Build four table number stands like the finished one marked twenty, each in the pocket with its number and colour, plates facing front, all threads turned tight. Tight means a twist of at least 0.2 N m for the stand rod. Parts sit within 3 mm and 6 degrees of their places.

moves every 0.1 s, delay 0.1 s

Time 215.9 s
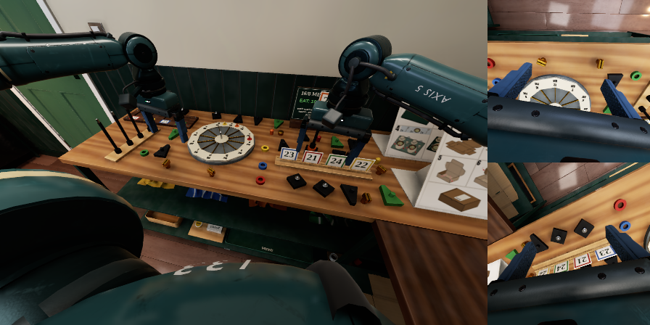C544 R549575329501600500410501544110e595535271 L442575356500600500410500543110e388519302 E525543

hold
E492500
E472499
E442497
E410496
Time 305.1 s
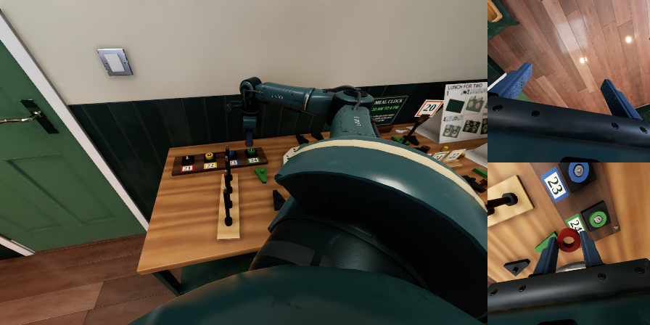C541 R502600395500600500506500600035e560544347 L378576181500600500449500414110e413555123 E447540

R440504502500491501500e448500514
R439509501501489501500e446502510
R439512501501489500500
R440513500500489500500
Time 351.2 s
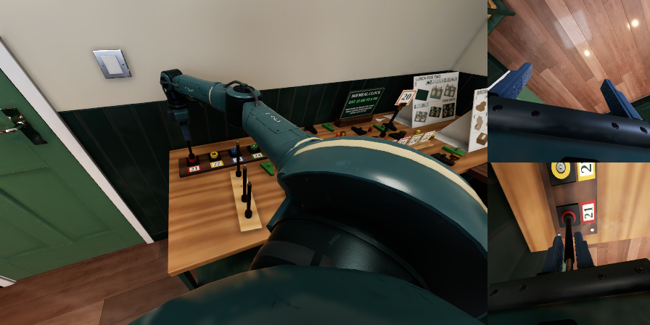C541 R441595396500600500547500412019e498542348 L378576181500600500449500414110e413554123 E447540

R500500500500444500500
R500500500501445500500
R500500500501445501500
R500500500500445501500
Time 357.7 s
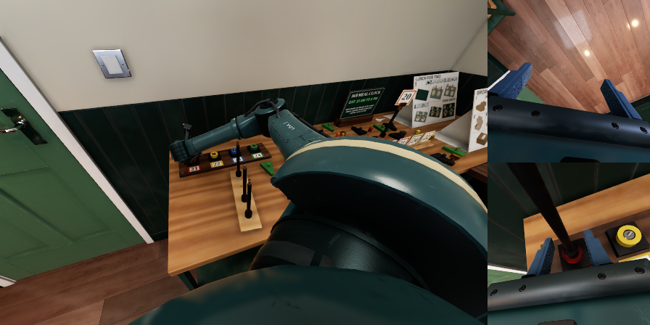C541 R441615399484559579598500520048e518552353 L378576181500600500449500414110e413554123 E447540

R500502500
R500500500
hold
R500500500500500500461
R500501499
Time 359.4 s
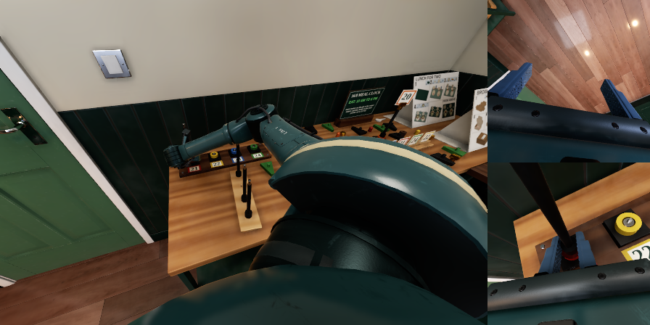C541 R441618398495559581600500506024e512555351 L378576181500600500449500414110e413554123 E447540

hold
R500500499500503501500
R501500499500504501500
R501500500499504500500
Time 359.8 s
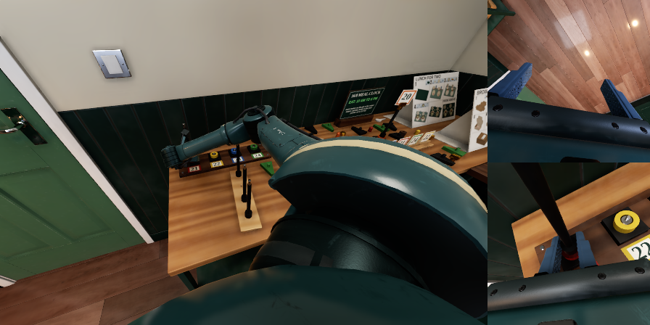C541 R441618398498559581600500502024e511556351 L378576181500600500449500414110e413554123 E447540

R501500500499504500500
hold
R500500500500503500500
R501500500500504500500
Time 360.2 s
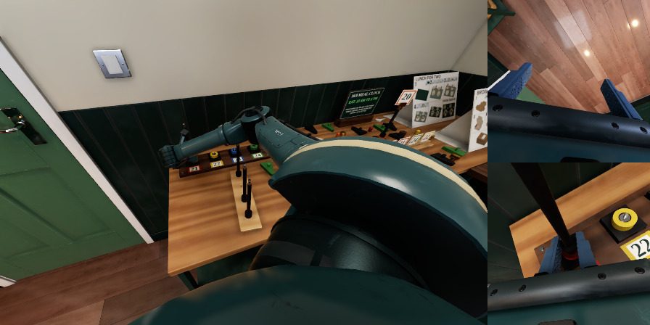C541 R441618398502559581600500498024e509556351 L378576181500600500449500414110e413554123 E447540

R501500500500504501500
R501500500500504501500
R501501500500505500500
R501501500500507500500
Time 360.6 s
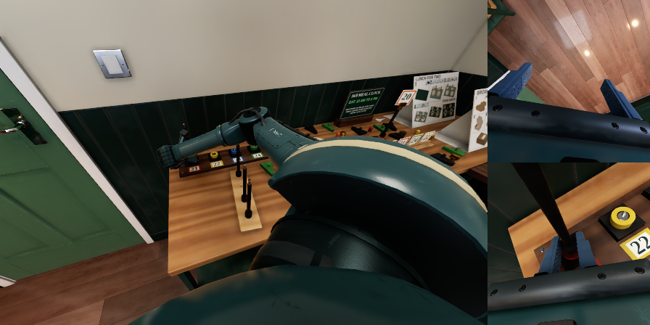C541 R441618398505559581600500494024e508556350 L378576181500600500449500414110e413554123 E447540

R501501500500508500500
R501501500500508500500
R501501500500508501500
R501501499499508501500
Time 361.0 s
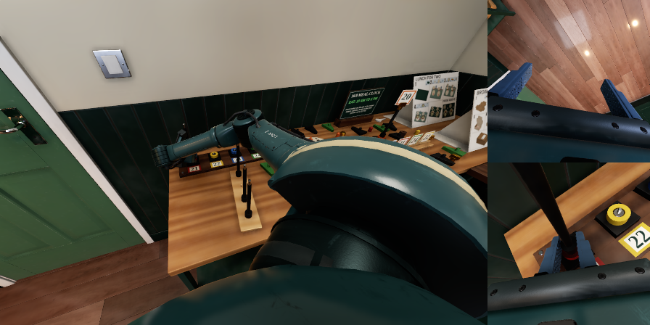C541 R441618398514559580599500483024e503557349 L378576181500600500449500414110e413554123 E447540

R501501499499508500500
R501501500500507500500
R501501500500507501500
R501501499500507501500
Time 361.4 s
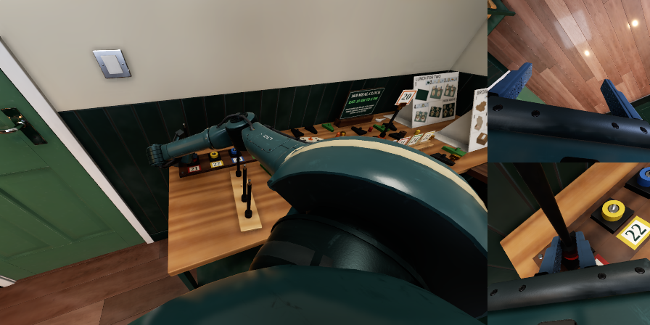C541 R442618398523559578596500472024e499559347 L378576181500600500449500414110e413554123 E447540

R501501499500507500500
R501501499499507500500
R500501499499507500500
R500501499500506500500
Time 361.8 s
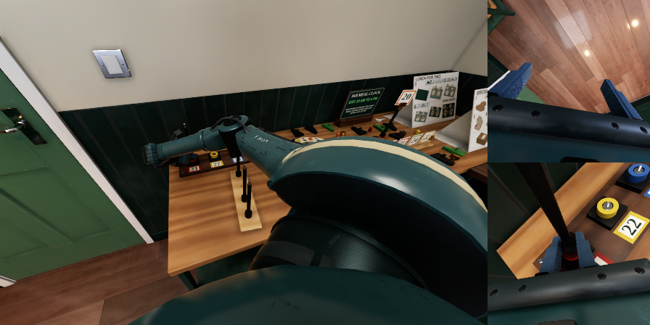C541 R442618398531559575592500461023e494560344 L378576181500600500449500414110e413554123 E447540

R500501499500504501500
hold
hold
R500500500500500500500
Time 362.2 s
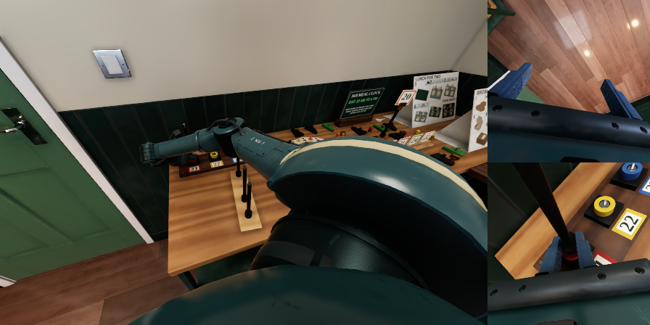C541 R442618398535558573590500456022e492560343 L378576181500600500449500414110e413554123 E447540

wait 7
R500500500500500500526
hold
hold
hold
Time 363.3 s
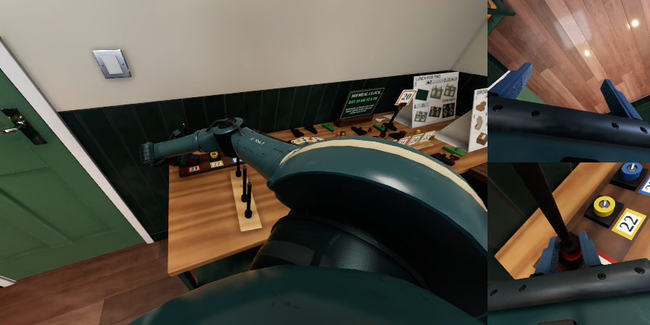C541 R442618398535558573590500456037e492560343 L378576181500600500449500414110e413554123 E447540

hold
hold
R500500500500498500500
R499500500500490501500
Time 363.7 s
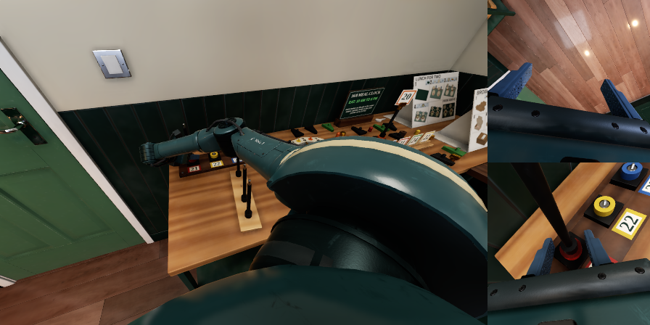C541 R442618398535558573590500456048e492560343 L378576181500600500449500414110e413554123 E447540

R498500501500481501500
R499500502500475500500
R498500501500472500500
R497500500500472500500
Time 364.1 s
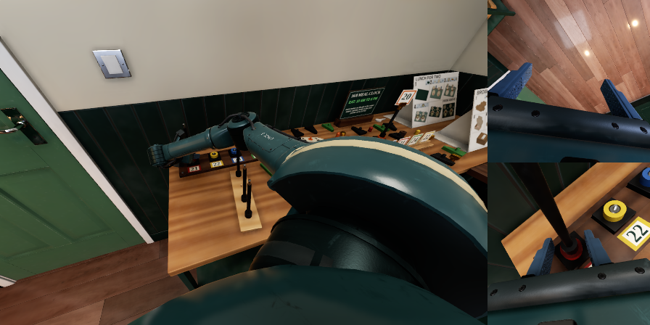C541 R442618399516559579598500480048e502558348 L378576181500600500449500414110e413554123 E447540

R498500500500475500500
R498500500500482500500
R499500500500490500500
R500500500500496500500
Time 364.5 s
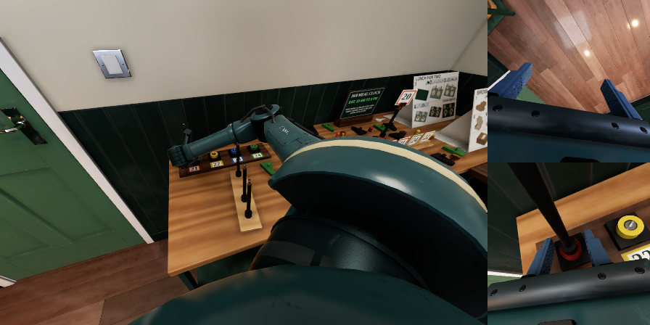C541 R441618398487559580599500516048e516555352 L378576181500600500449500414110e413554123 E447540

hold
hold
R500500501500500500461
hold
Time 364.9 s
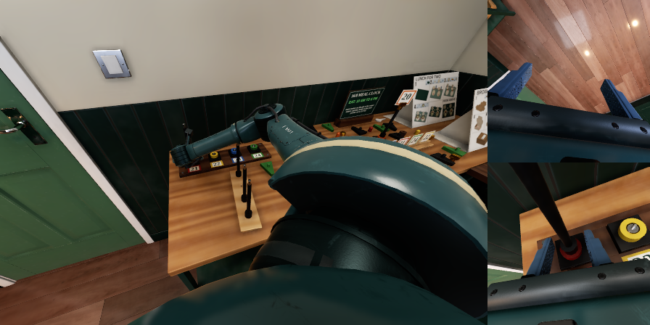C541 R441618398484559579598500520048e518555352 L378576181500600500449500414110e413554123 E447540

hold
hold
hold
R500500500
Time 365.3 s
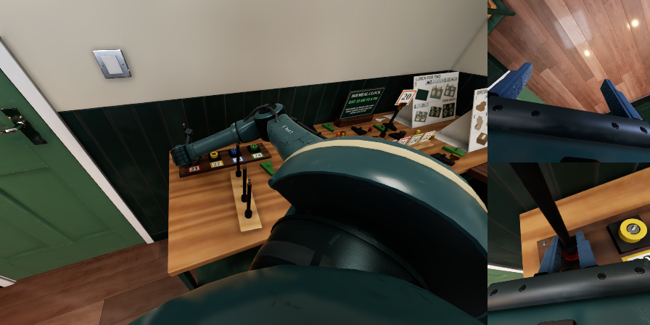C541 R441618398484559579598500520024e518555352 L378576181500600500449500414110e413554123 E447540

hold
hold
R500500500500503500500
R501500500500506500500
R501500499500508500500
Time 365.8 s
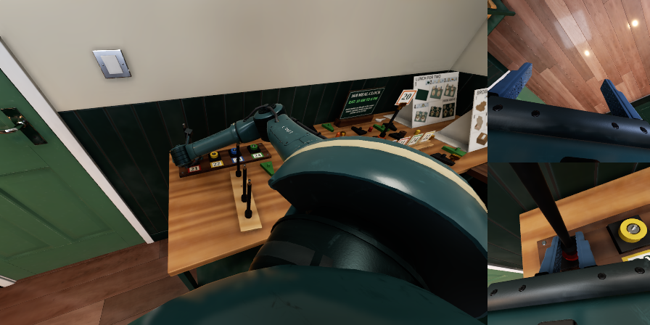C541 R440618398485559579598500519023e517555352 L378576181500600500449500414110e413554123 E447540

R501500499500508500500
R501500499500507500500
R500500500500499500500
hold
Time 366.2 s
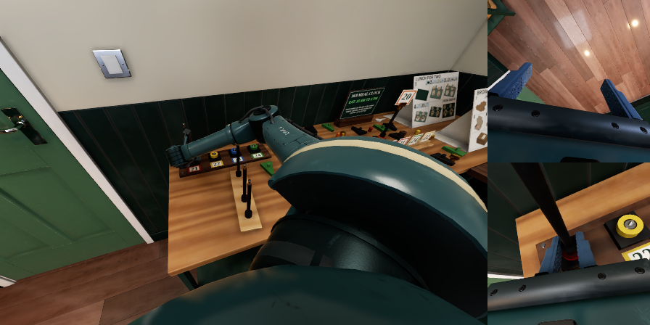C541 R441618398492559580599500510023e514556352 L378576181500600500449500414110e413554123 E447540

hold
hold
hold
R500500500500500500517
hold
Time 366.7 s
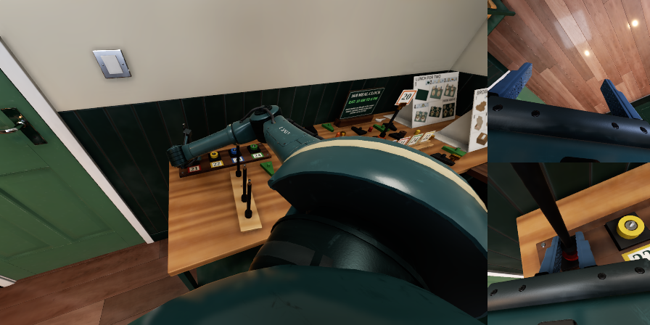C541 R441618399489559580599500513023e515556352 L378576181500600500449500414110e413554123 E447540

hold
hold
hold
R500499500
R500494500
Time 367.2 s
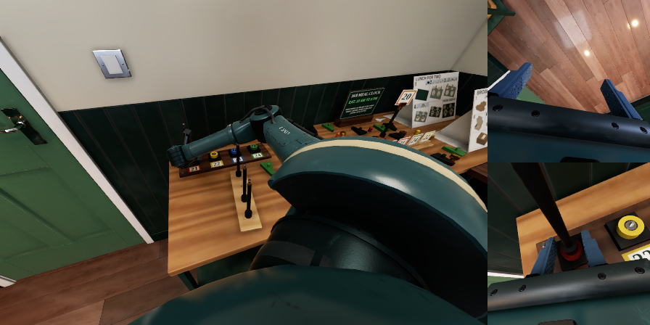C541 R441618399489559580599500513040e515556352 L378576181500600500449500414110e413554123 E447540

R500480500
R500464500
R500449500
R501441499e509475503
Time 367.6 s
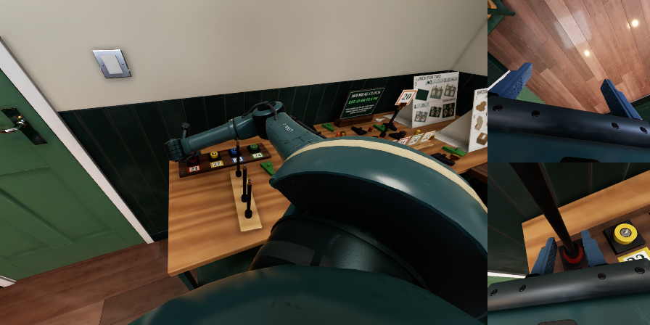C541 R441610398489559580599500513040e517552353 L378576181500600500449500414110e413554123 E447540

R501437500e509473503
R501438500499499500500e510476501
R504443498497495499500e515477500
R510453495495489499500
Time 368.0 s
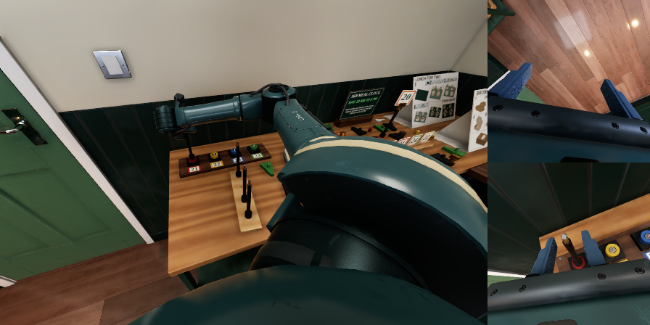C541 R441583398489559580599500514040e522542354 L378577181500600500449500414110e413555123 E447540

R523476489492480497500
R532495485489473496500
R532505484487468494500
R529507483486465491500
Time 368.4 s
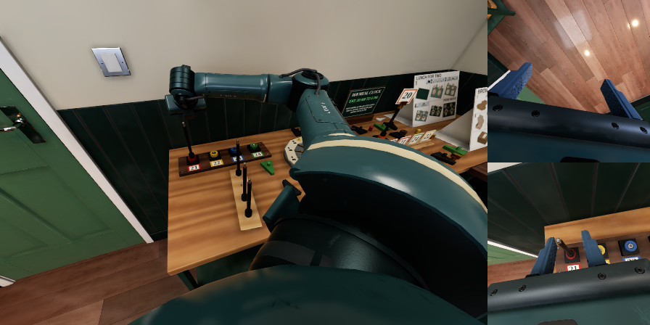C541 R450569394471569566591499541040e540536353 L378575181499600500449500414110e413554123 E447540

R528508483487464489500e535501490
R529507483489464487500
R530507484491464486500
R531508484493464485500
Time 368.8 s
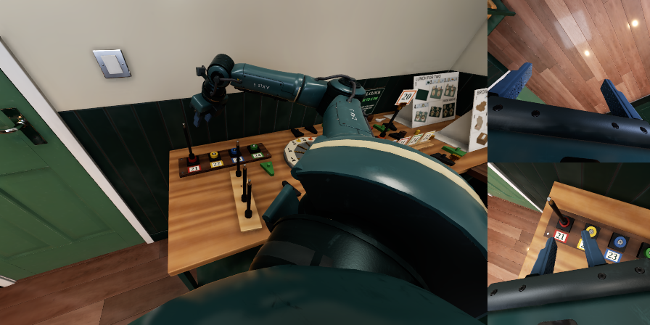C541 R462573386457585532559499581040e557539348 L378576181500600500449500414110e413554123 E447540

R532506485495464484500
R533505485497464483500
R534506486499464483500
R535506488502465483500
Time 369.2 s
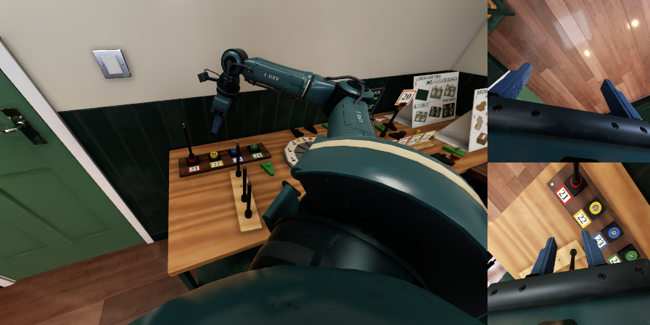C541 R476576380470595503508499600040e560539347 L378576181500600500449500414110e413554123 E447540

R534505489504465484500
R531504491505468485500
R523503494504476489500
R515502497503484493500
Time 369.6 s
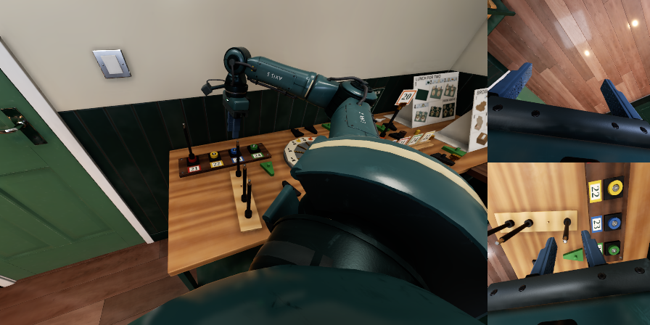C541 R491578375493600498458499591040e562540346 L378576181500600500449500414110e413554123 E447540

R507501499502493496500
R502501500
R500501500500500500500
hold
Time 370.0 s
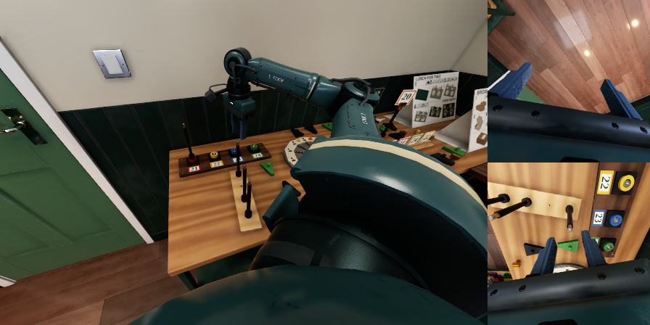C541 R495578374500600500445500584040e563540346 L378576181500600500449500414110e413554123 E447540

R499504500500500500488
R497516500
R495529501
R497538501
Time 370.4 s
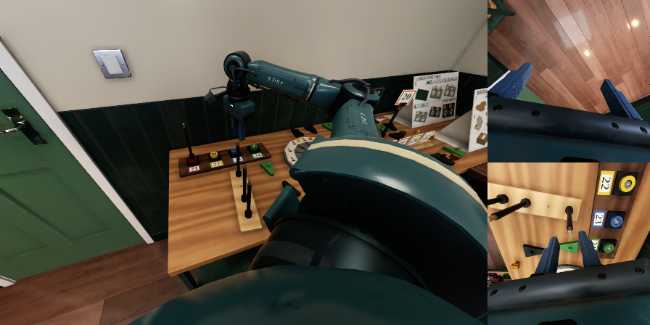C541 R495582374500600500445500584028e563541346 L378576181500600500449500414110e413554123 E447540

R499541500
R500534500
R500524500
R500511501
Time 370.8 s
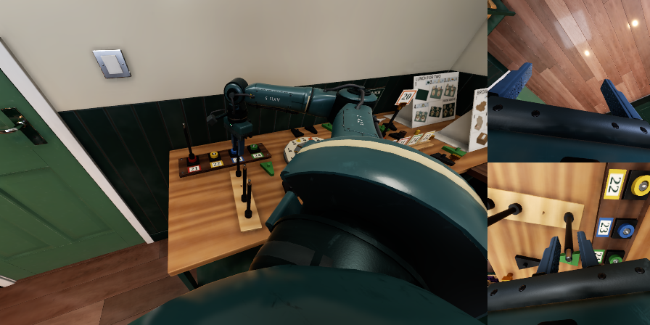C541 R494598374500600500445500584028e563543345 L378576181500600500449500414110e413554123 E447540

hold
R500500500
hold
hold
R500500500500500500472
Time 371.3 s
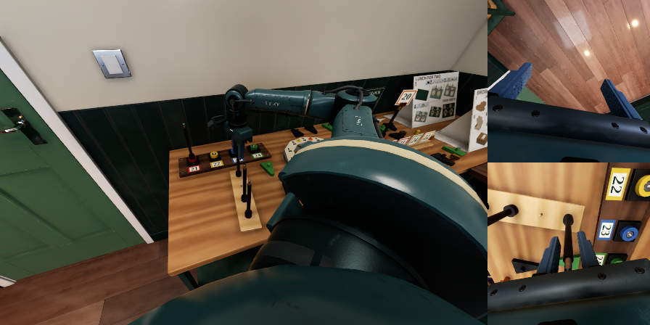C541 R494601374500600500445500584028e563543345 L378576181500600500449500414110e413554123 E447540

hold
hold
hold
hold
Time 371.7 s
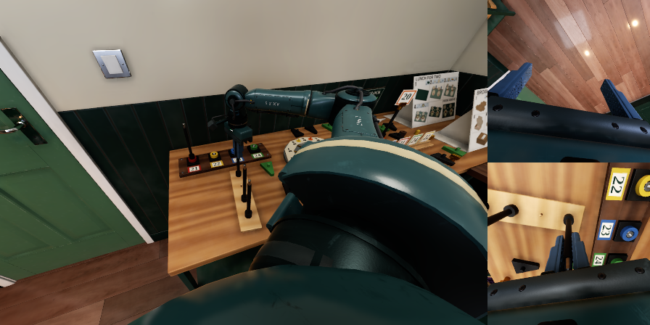C541 R494601374500600500445500584012e563543345 L378576181500600500449500414110e413554123 E447540

hold
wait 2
R500487500
R498474501500499500500
R492468507500493500500e490492504
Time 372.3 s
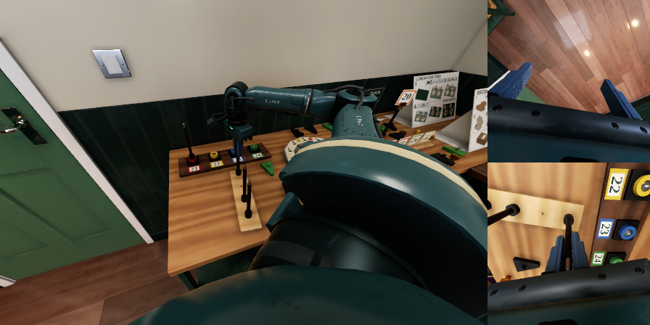C541 R494597374500600500445500584011e563543345 L378576181500600500449500414110e413554123 E447540

R485470515500485500500e481490508
R480481521500474500500e474492510
R477493523501465500500e471493510
R476499524501462500500
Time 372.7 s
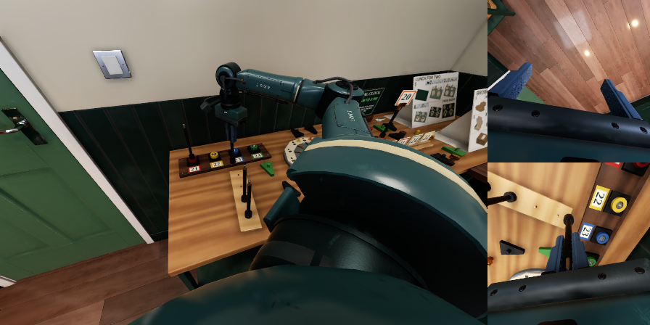C541 R487587381500600499423501564011e556540349 L378576181500600500449500414110e413554123 E447540

R476499525501462501500
R475500525501463501500
R474500526501464500500
R474500527501466500500
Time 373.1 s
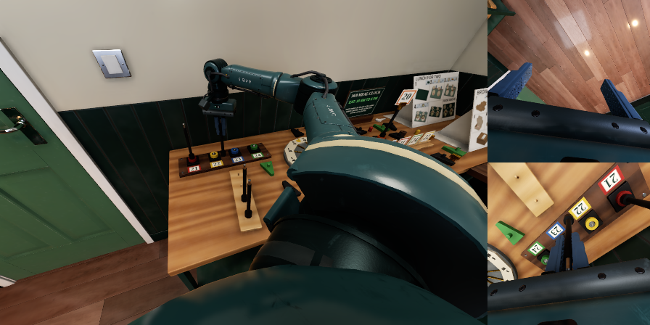C541 R476587392500600500401500512011e542538352 L378576181499600500449500414110e413554123 E447540

R475500526501469500500
R479500521501475500500
R485500515501482500500
R492500508500490500500
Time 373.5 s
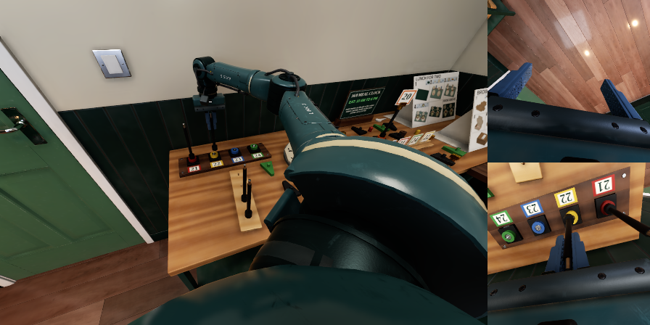C541 R467587403500600500404500471011e525537353 L378576181500600500449500414110e413554123 E447540

hold
hold
hold
R500507501
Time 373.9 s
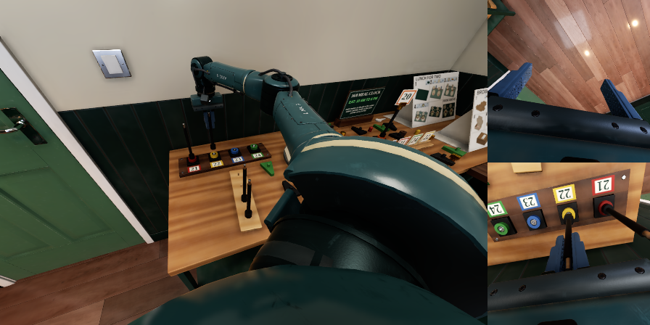C541 R465587404500600500406500465011e520537353 L378576181500600500449500414110e413554123 E447540

R500513501
R500512501
R500509500
R500508500
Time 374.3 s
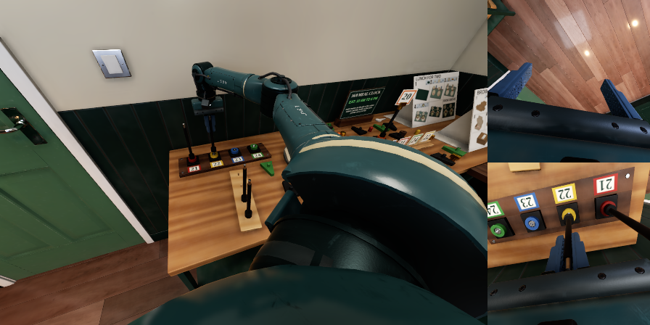C541 R465591404500600500406500466011e520539353 L378576181500600500449500414110e413554123 E447540

R500507500
hold
R500501500
hold
hold
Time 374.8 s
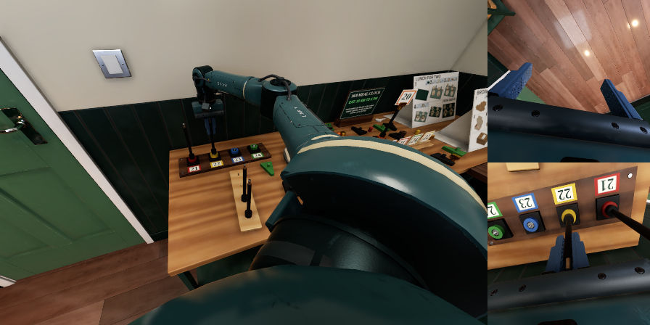C541 R465594404500600500406500466011e520540354 L378576181500600500449500414110e413554123 E447540

R500501500500524500500
R500501500500547500500
R500501500500555500500
R500501500500556501500
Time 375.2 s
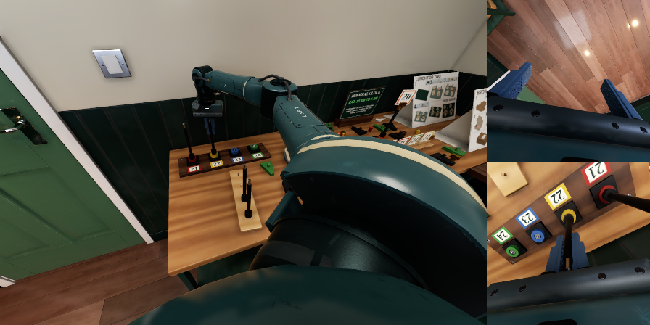C541 R465594404501600500400501510011e520540353 L378576181500600500449500414110e413554123 E447540

R500501500499557501500e502497500
R500501501499556501500
R499501500499556500500
R499501500500556500500
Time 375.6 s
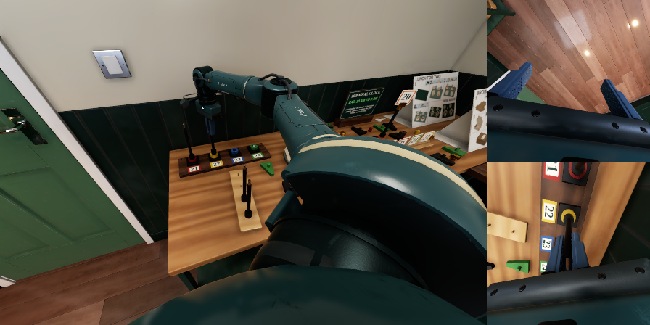C541 R465594404500600500442500581011e521539354 L378576181500600500449500414110e413554123 E447540

R500501500500556500500
R500501501499556501500
R500501501499557501500
R500501501500557500500
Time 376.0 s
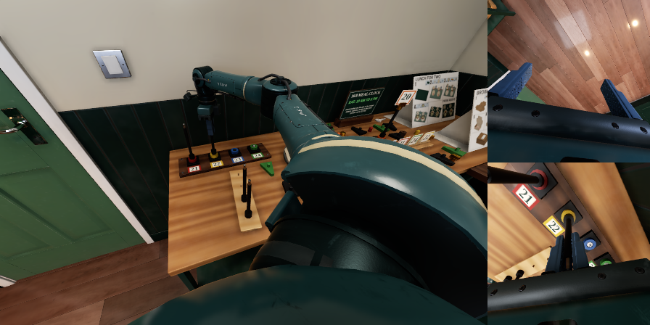C541 R465594404500600500523500597011e520539354 L378576181500600500449500414110e413554123 E447540

R500501501500557500500
R500501501500556500500
R500501501500556500500e500496500
R500501501500557500500
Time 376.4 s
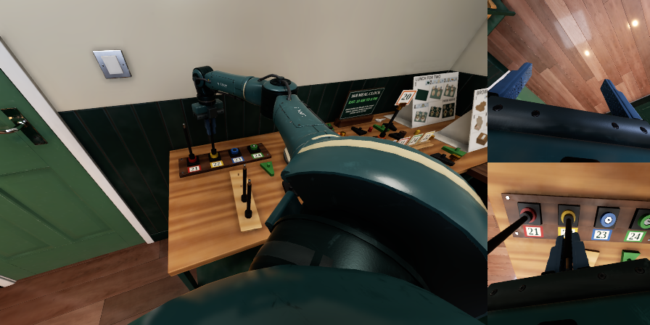C541 R465594404500600500588500547011e520540354 L378576181500600500449500414110e413554123 E447540

R500501501500556500500
R500501501500556500500
R500501501499556500500
R500501501499556500500
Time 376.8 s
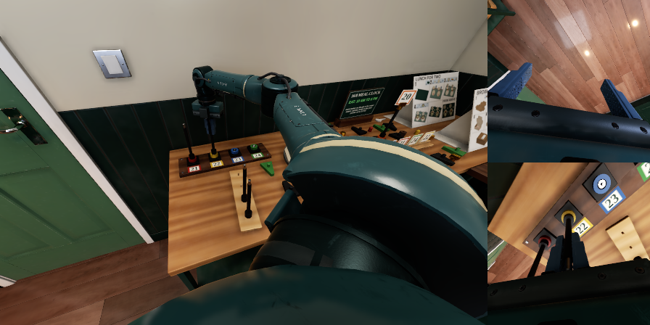C541 R465594404500600500593500464011e520538353 L378576181500600500449500414110e413554123 E447540

R500501501500556500500
R500501500500557500500
R500501501499556500500
R500501501499556500500
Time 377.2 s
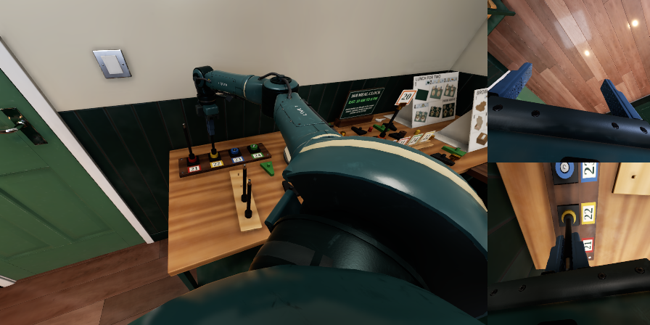C541 R465594404500600500535500406011e521539354 L378576181500600500449500414110e413554123 E447540

R500501500500557500500
R500501500500553500500
R500501501499533500500
hold
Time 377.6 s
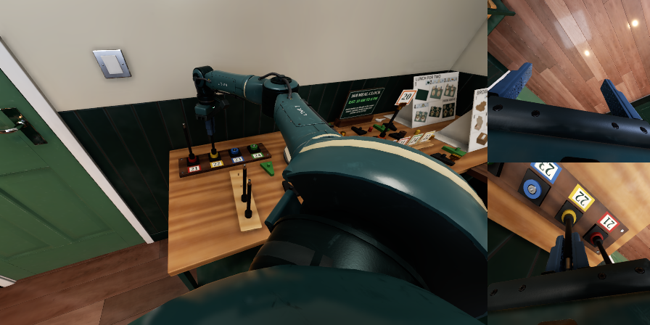C541 R465594404500600500459500409011e521539353 L378576181500600500449500414110e413554123 E447540

hold
R500501500500500500500
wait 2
R500501500500500500510
R500501500500500500508
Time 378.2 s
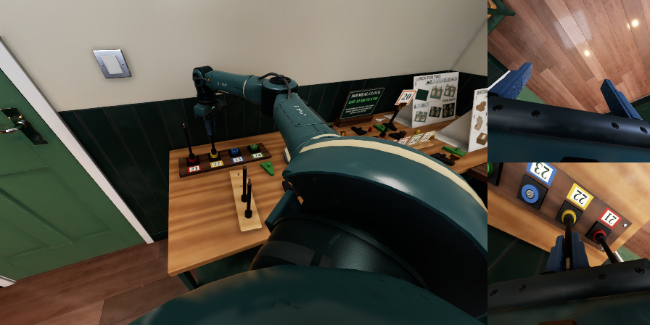C541 R465594404500600500455500411011e520539353 L378576181500600500449500414110e413554123 E447540

hold
hold
R500500500500496500500
R500500500500475500500
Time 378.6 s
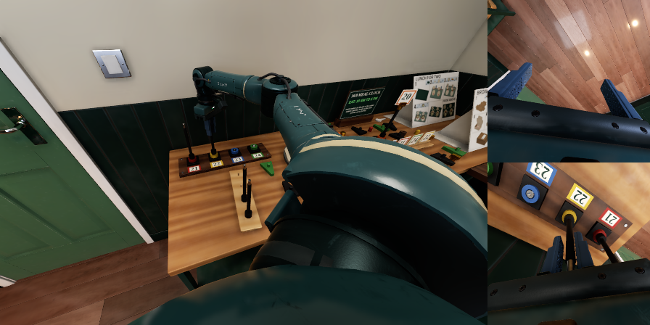C541 R465594404500600500455500411019e520539353 L378576181500600500449500414110e413554123 E447540

R500500500501453501500e500496501
R500500500501443501500
R500499500501441500500
R500500500501441500500
